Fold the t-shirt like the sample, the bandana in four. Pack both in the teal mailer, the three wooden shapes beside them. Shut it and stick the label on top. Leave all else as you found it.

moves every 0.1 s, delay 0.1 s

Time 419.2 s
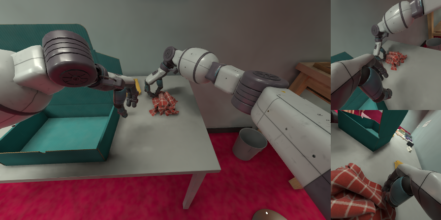C542 R482618415502600500401502489000t521551650i529567652m506571652e570556331 L465581340500600500474500403039t521472653i530412655m506412655e353555275 E495542

Rt501504500i500498500m500500501
Rt501506498i500497499m500499500
R501505500t502514495i500492497m500496499
Rt502514495i500491497m500496499
Rt503516494i500489496m500496499
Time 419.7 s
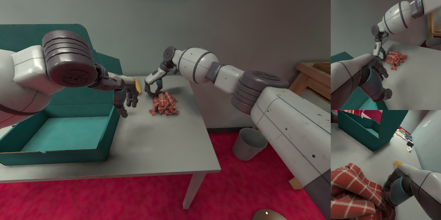C542 R482618415502600500401502489000t521554650i530567652m506568652e570556331 L465581340500600500474500403039t521472653i530412655m506412655e353555275 E495542

Rt503516494i499488496m500496499
Rt503516493i499487495
Rt504516493m500497499
Rt504517493i500486495m500497499
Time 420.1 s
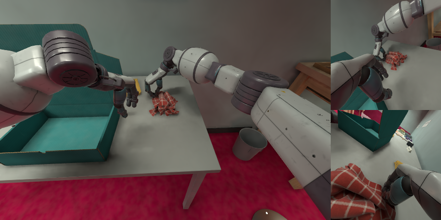C542 R482618415502600500401502489000t520556650i529567653m506565651e570556331 L465581340500600500474500403039t521472653i530412655m506412655e353555275 E495542

hold
R501505500
R501505500t504518492i499486494m500497499
Ri499486494
hold
Ri499485494
R501504500
R501501500
R501498500
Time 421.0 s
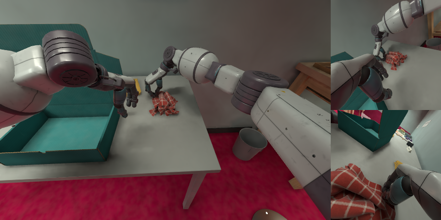C542 R482618415502600499401502489000t520555650i530566653m506564651e570556331 L465581340500600500474500403039t521472653i530412655m506412655e353555275 E495542

R501494500
R500488500
R500484500
R501483499
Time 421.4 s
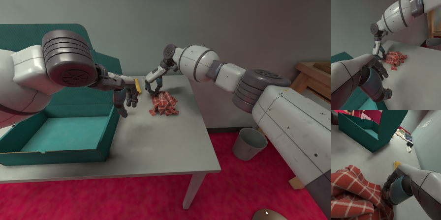C542 R482614415502600500401502489000t520556650i530566654m506564651e571554331 L465581340500600500474500403039t521472653i530412655m506412655e353555274 E495542

R503482498500502501500
R503484498500504501500t501494503i500500501m500502503
R502491499t501496503i500498501m500500503
Rt501498502i500499500m500503502
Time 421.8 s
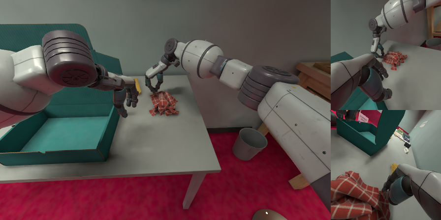C542 R483607414501600500400501492000t520552652i530567655m506565654e574552331 L465581340500600500474500403039t521472653i530412655m506412655e353555274 E495542

Rt503513496i500490496m500497498
R500500500t503516494i499489495m500496497
R500498500500500501500t502507497i499495498m500499499
R501498499t502498500i499500500m500503501
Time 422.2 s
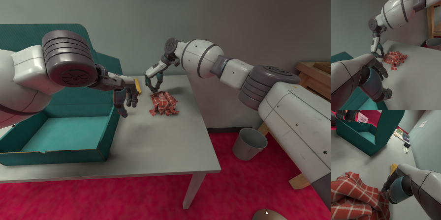C542 R483607414501600500400501492000t520554652i530566654m506564653e575552330 L465581340500600500474500403039t521472653i530412655m506412655e353555274 E495542

R501499499500499501500t501489501i501507500m500508501
Rt501486501i501512501m500509501
Rt501485501i501513501m500512501
Ri500510501m500509501
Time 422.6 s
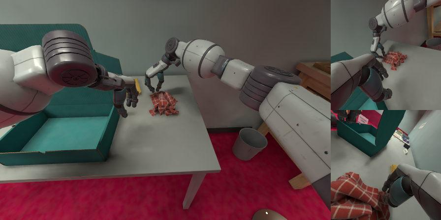C542 R484607414500600500400500491014t521541653i530576655m506574654e575552330 L465581340500600500474500403039t521472653i530412655m506412655e353555274 E495542

Ri499504499
Ri499501499
hold
Rt500498500i500501500m500502499
Rt500495500i500505500m500505499
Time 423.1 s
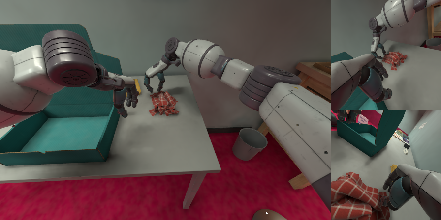C542 R484607414500600500400500491024t521536653i529580654m506580655e575552330 L465581340500600500474500403039t521472653i530412655m506412655e353555274 E495542

Rm500505500
hold
hold
hold
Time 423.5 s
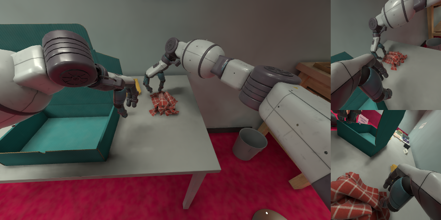C542 R484607414500600500400500491034t521531653i529585654m506585655e575552330 L465581340500600500474500403039t521472653i530412655m506412655e353555274 E495542

Rt500498500i500502500m500502500
Rt500497500i500503500m500503500
Rt500497500m500503500
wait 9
R501506502500496500500t500501500i500501500
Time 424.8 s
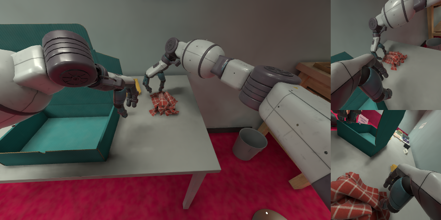C542 R484607414500600500400500491039t521528653i530588654m505588655e575552330 L465581340500600500474500403039t521472653i530412655m506412655e353555274 E495542

R502513504500493500500i500499500m500499500
R503517506500491499500t501503500
R502515506500491499500t501506499i500497499m500498499
R501508503500494499500t500500501i500499500m500499500
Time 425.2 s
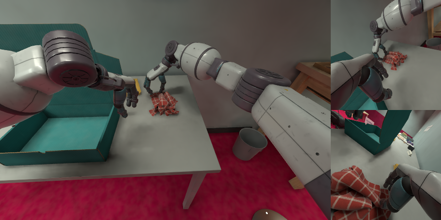C542 R485613416500600500402500480035t522531653i530587654m505587654e568555331 L465581340500600500474500403039t521472653i530412655m506412655e353555274 E495542

Rt500498500
hold
R501500500
hold
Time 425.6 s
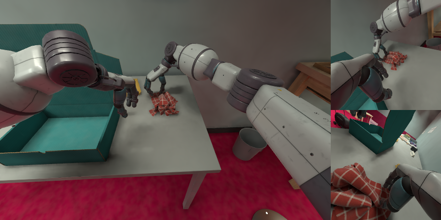C542 R485613416501600500402501478037t521529653i529586654m505587655e566555331 L465581340500600500474500403039t521472653i530412655m506412655e353555274 E495542

hold
hold
R500500501
hold
hold
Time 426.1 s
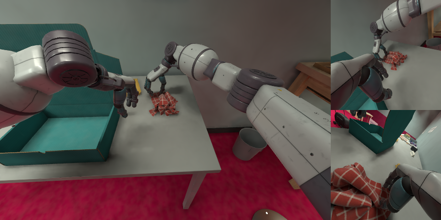C542 R485614417501600500402501478037t521529653i529586654m505587655e566555331 L465581340500600500474500403039t521472653i530412655m506412655e353555274 E495542

R500500500
hold
R500501500
R500502500
R500504500
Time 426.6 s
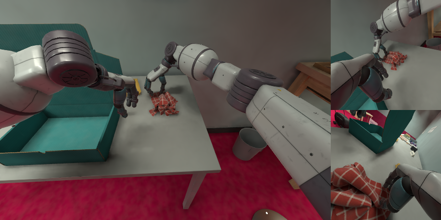C542 R485614417501600500402501478037t521529653i529586654m505587655e566555331 L465581340500600500474500403039t521472653i530412655m506412655e353555274 E495542

R500504500
R500504500
R500504500
R500505500
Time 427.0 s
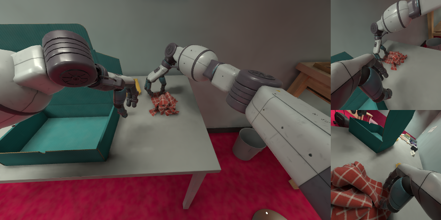C542 R485615417501600500402501478037t521529653i529586654m505587655e566556331 L465581340500600500474500403039t521472653i530412655m506412655e353555274 E495542

R500505500
R500504500
R500504499
R500504499
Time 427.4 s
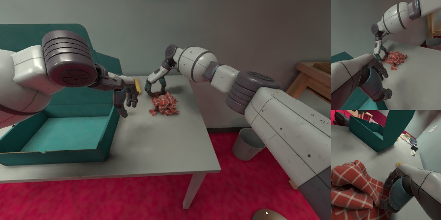C542 R485617417501600500402501478037t521529653i529586654m505586654e566557331 L465581340500600500474500403039t521472653i530412655m506412655e353555274 E495542

R500504500
hold
R500505500m500501501
Ri500501501m501502501
R501504500
Rt500501501
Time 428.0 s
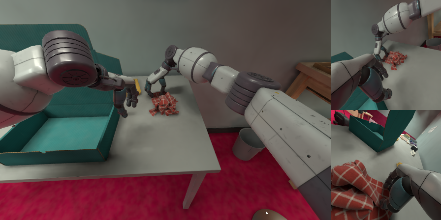C542 R485617417501600500402501478036t521529653i530586654m506586654e565557331 L465581340500600500474500403039t521472653i530412655m506412655e353555275 E495542

Rm500502501
Ri501501500
hold
R500505500t500500499i501501500
hold
Rm499502500
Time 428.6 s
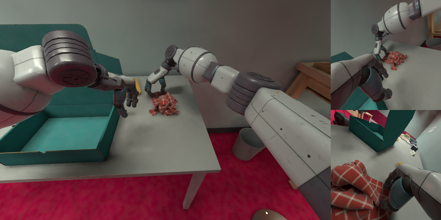C542 R485617417501600500402501478036t521530653i530586655m506586654e566557331 L465581340500600500474500403039t521472653i530412655m506412655e353555275 E495542

hold
Ri500501500
Rm500502501
hold
R501505500500500500500
R501505500500500501500t500501500i499500500m500501500
Rt500504500i499497500m500499500
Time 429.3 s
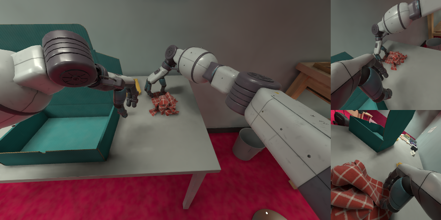C542 R485617417500600500402500478037t521530653i530587654m506587654e566558331 L465581340500600500474500403039t521472653i530412655m506412655e353555275 E495542

Rt501507499i499496499m500498499
R500504500i500496499
Rt501505500m500498500
Rt500501500i500500501
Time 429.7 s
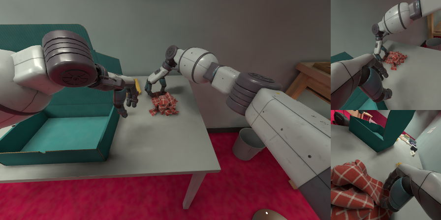C542 R485617417500600500402500478030t522534652i529583654m506586653e566558331 L465581340500600500474500403039t521472653i530412655m506412655e353555275 E495542

R500504500t500499501i500501501m500500501
hold
Rm500499500
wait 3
R500505500499499500500t500499500
hold
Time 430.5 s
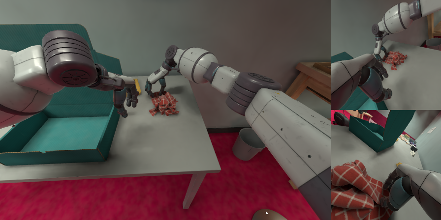C542 R485617417500600500402500478029t522534653i529583654m506584654e565558331 L465581340500600500474500403039t521472653i530412655m506412655e353555275 E495542

hold
R501504501
hold
hold
R500505500
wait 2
R500505500500500500500
R500504500501500499500
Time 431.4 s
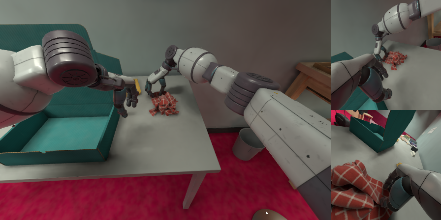C542 R485617417500600500403500477029t522534653i530583654m506584654e565558331 L465581340500600500474500403039t521472653i530412655m506412655e353555275 E495542

R500505500501500498500
hold
Rt500499500
R501504501
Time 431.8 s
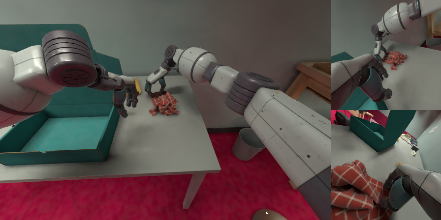C542 R485617417501600500403501477030t522533653i530583654m506584654e565557331 L465581340500600500474500403039t521472653i530412655m506412655e353555275 E495542

hold
R501505501
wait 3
R501505500501501499500
Rt500499500m500501500
Rt500504500i500498500m500499500
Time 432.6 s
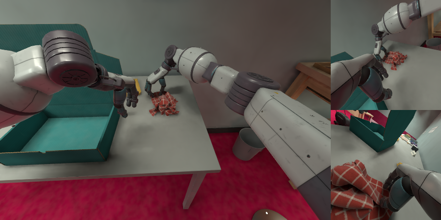C542 R485617417501600500403501478030t522532653i530583654m506584654e566557331 L465581340500600500474500403039t521472653i530412655m506412655e353555275 E495542

R501505501t501510498i500495499m500498499
Rt501515497i500492498m500496499
R501505501500500498500t501518495i500488497m500494499
R502504501m500494499
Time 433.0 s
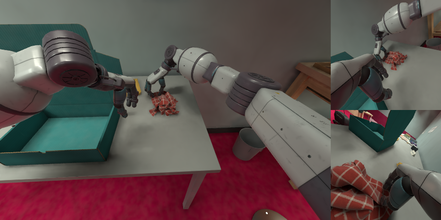C542 R485618416501600501402501478016t522543651i530577653m506581653e566557331 L465581340500600500474500403039t521472653i530412655m506412655e353555275 E495542

Rt501513496i500490498m500494499
Rt501507498
R501504500t500504499i500496499
Rt500501501i500497500m500499501
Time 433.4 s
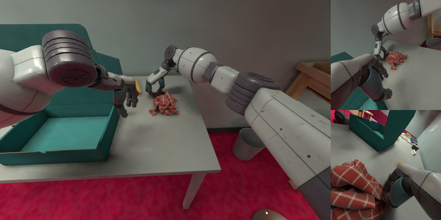C542 R485618417502600501402502478000t522551649i530570652m506574652e566557331 L465581340500600500474500403039t521472653i530412655m506412655e353555275 E495542

Rt500497502i500499501
Rt500495502i500501501m500500501
Rm500501501
Rt499494502i500504501
Rt499493503i500505502m500501502
Rt499497501m500502501
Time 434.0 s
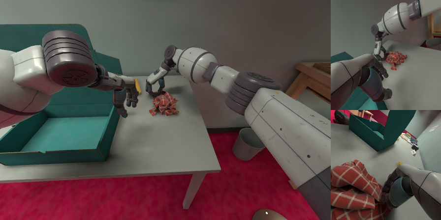C542 R485618417502600501402502478005t522546651i530570652m506574653e566557331 L465581340500600500474500403039t521472653i530412655m506412655e353555275 E495542

Rt500503500i500500501m500500501
Rt500506499i500498500m500499500
Rt501509498i500496499m500498500
Rt501510497i500494498m500497499
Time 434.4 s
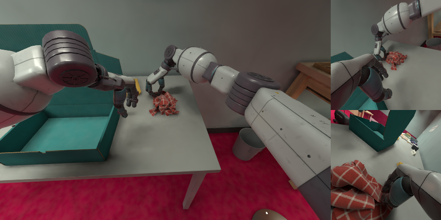C542 R485618417502600501402502478002t522549652i530571653m506573653e566557331 L465581340500600500474500403039t521472653i530412655m506412655e353555275 E495542

R502505501t501513495i500491497m500495498
Rt502513495i500491497
Rt502518493i499487495m501495498
Rt502519492i499486495m501495498
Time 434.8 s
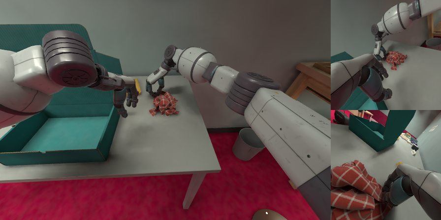C542 R485618417502600501402502478000t522552651i530570653m506571652e565557331 L465581340500600500474500403039t521472653i530412655m506412655e353555275 E495542

Rm501494498
Rt503519492i500485495
hold
Rt503520491i500485494
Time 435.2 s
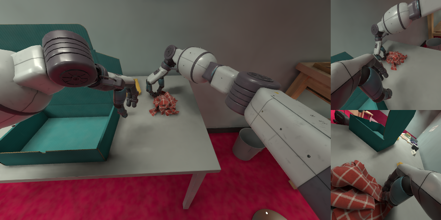C542 R485618417502600501402502478000t522552651i530569653m506569653e565557331 L465581340500600500474500403039t521472653i530412655m506412655e353555275 E495542

Rt503521491m500494498
Ri499485494
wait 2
R502502501
R501500501
R501496500
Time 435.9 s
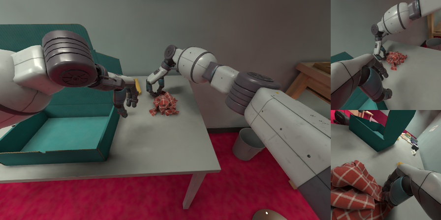C542 R485617417502600501402502478000t522552651i530569654m506569653e565557331 L465581340500600500474500403039t521472653i530412655m506412655e353555274 E495542

R500491500
R501486500
R500484500
R502483498500502500500
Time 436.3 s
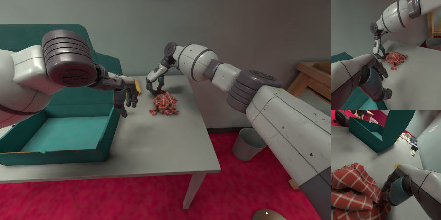C542 R485613417503600501402503478000t522552651i530569654m506568653e566555331 L465581340500600500474500403039t521472653i530412655m506412655e353555274 E495542

R503481497500505501500
R506475495500508501500
R506469492500509501500e529486497
R507467491500510501500e531484496
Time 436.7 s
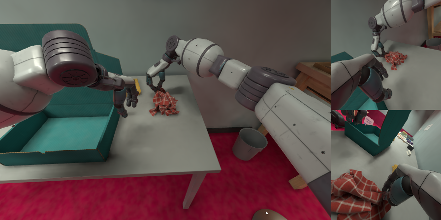C542 R486604415502600501401502486000t521552651i530569654m506568653e572553331 L465581340500600500474500403039t521472653i530412655m506412655e353555274 E495542

R507468490499510501500e529485495
R508469489499510502500e530488494
R509468489500510502500e530487493
R510469488500511502500e530487492
